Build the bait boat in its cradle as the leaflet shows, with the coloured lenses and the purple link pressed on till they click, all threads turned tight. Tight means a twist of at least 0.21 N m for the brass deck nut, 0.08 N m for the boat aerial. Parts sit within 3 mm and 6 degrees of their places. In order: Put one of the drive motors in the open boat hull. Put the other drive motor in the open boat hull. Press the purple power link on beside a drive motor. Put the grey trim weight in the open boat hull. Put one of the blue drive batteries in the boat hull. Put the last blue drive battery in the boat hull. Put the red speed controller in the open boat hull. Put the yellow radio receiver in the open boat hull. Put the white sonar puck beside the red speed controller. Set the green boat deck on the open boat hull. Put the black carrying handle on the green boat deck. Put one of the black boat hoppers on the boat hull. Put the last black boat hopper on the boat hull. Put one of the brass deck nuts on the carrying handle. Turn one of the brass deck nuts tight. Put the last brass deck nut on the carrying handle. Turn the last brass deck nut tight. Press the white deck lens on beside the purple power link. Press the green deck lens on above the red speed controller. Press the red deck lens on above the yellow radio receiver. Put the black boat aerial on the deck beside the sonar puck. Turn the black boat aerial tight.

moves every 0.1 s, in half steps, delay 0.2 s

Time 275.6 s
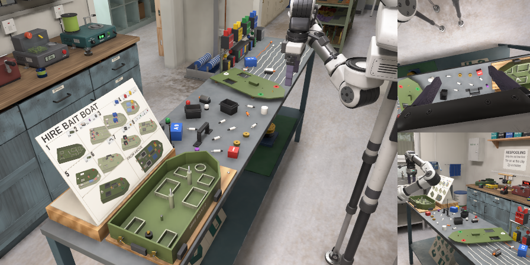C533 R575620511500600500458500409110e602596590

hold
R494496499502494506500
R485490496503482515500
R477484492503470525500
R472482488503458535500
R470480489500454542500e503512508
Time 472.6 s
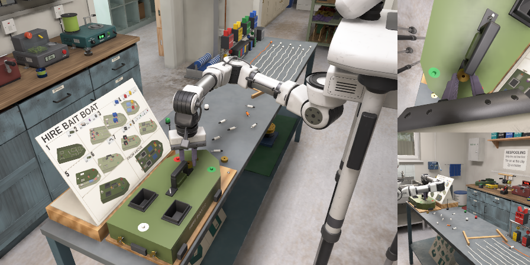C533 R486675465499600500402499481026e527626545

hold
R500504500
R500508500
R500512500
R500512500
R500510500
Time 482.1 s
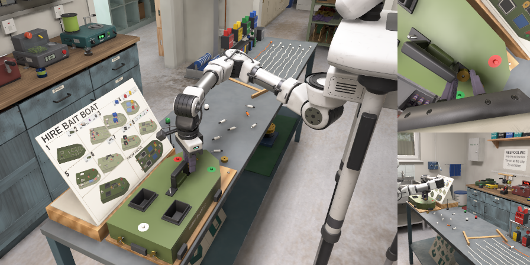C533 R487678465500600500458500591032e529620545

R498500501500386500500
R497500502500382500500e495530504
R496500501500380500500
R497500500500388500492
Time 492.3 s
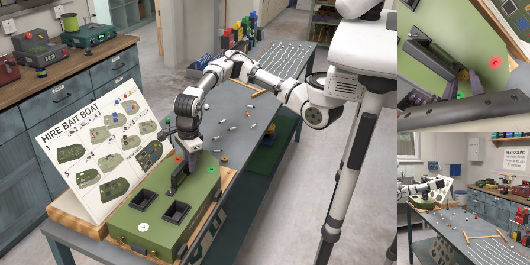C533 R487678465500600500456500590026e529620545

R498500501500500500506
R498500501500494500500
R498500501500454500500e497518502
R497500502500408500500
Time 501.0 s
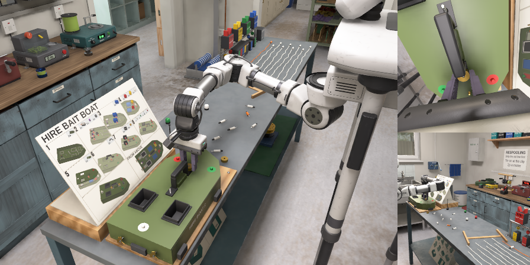C533 R487678465500600500418500557026e528625545

R500500500500522500500
R498500501501458502500
R497500502501406502500
R497500502500384500500
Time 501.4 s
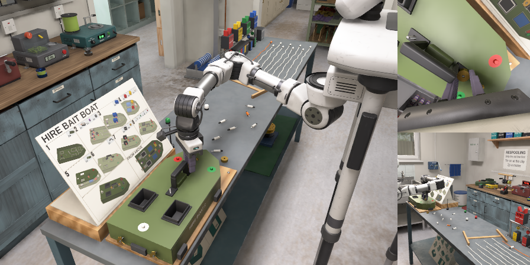C533 R487678465500600499457501590026e528622545

R497500502500382500500
R498500501500382500500e496528501
R497500500500388500492
R497502500502428499500
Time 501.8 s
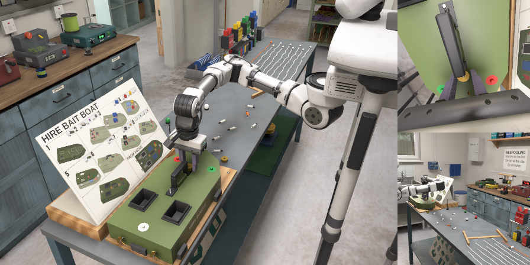C533 R487678466499600500406500535032e528625545

R500500500500480500500
R502500499500544500500
R502500499500592500500
R503500498500614500500
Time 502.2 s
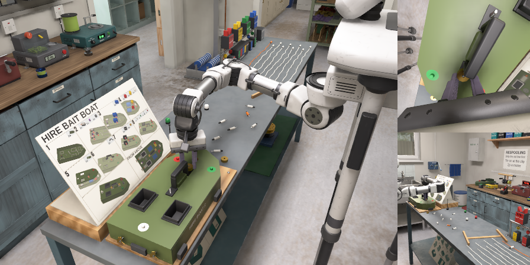C533 R486678466499600500401499483026e527629545

R503500498500620500500
R502500499500620500500
R500500497500610500506
R499500498500572500500
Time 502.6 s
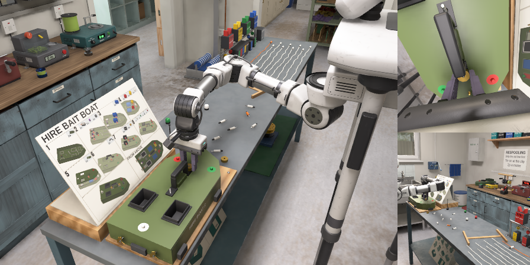C533 R487678465500600500418500557026e528625545

R499500498500522500500
R498500501500458500500
R497500502500406500500
R497500502500384500500e496526501
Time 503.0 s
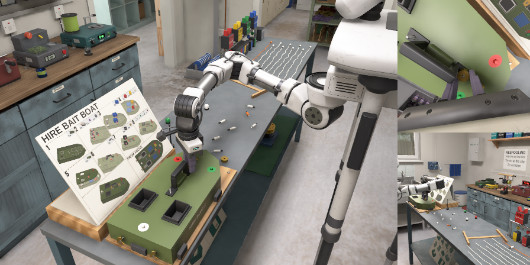C533 R487678465500600500457500590032e528621545

R498500501500382500500
R497500502500382500500
R496498501500388500492
R498500501500428500500
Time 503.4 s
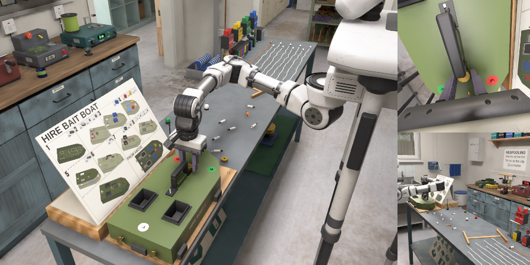C533 R487678465500600500406500535032e527626545

R500502500500480500500
R502500499500544500500
R502500499500592500500
R502500499500614500500e503486500
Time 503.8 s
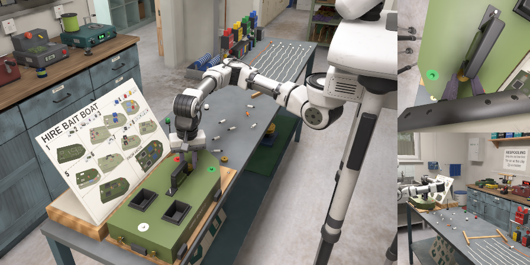C533 R486678466500600500401500483027e527628545

R502500499500620500500
R502500499500620500500
R502500499500612500500
R502500499501570502500
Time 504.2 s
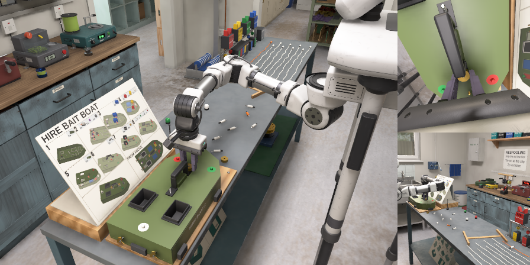C533 R487678465500600500417500557026e528625545

R500500500501526502500
hold
hold
R500500500500500500506
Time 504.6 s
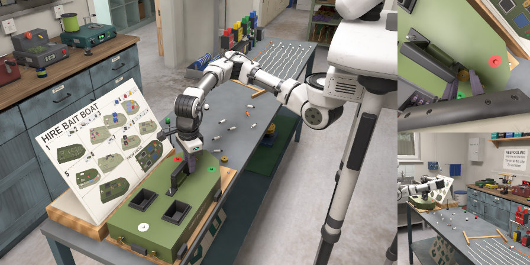C533 R487678465500600500458500591026e528621545

R498500501500494500500
R498500501500454500500
R498500501500408500500
R498500501500386500500e496530505
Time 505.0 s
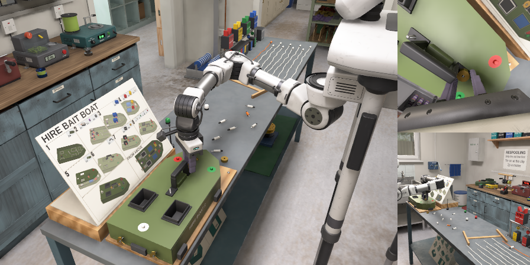C533 R487678465500600500453500588032e528621545

R497500502500382500500
R496502501500380500500
R497500500500388500492
R498500501500428500500
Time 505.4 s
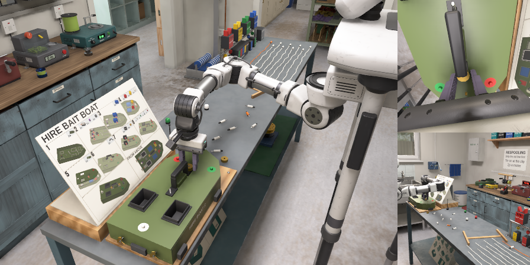C533 R487678466499600500403499525032e528626545

R500500500500480500500
R502500499500544500500
R503500500500592500500
R503500500500614500497
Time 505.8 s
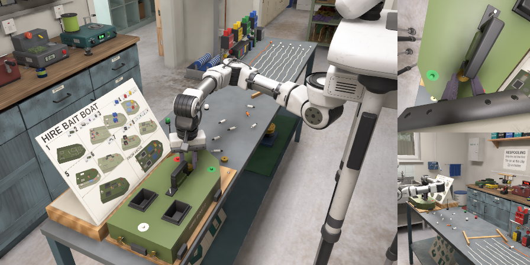C533 R486678465499600500401499487027e527628545

R502500499500620500500
R503500498500620500500
R502500499500610500506e503488500
R502500499500572500500
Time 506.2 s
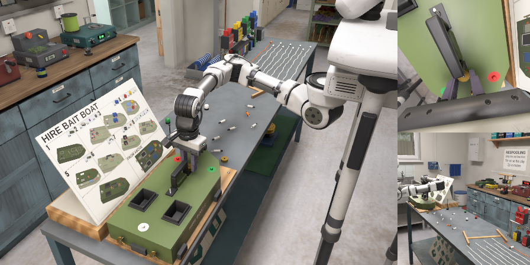C533 R487678465500600500424500565026e528624545

R500500500500522500500
R498500501500458500500
R498500501500406500500
R498500501500384500500
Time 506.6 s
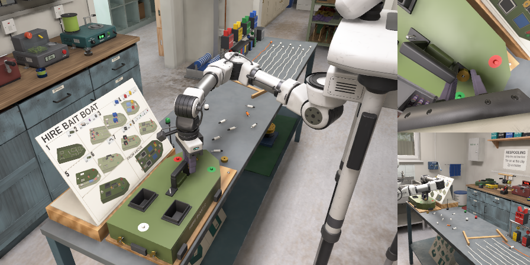C533 R487678465500600500457500590032e528622545

R497500502500382500500
R496500501500382500500
R497500500500388500492
R498500501500428500500
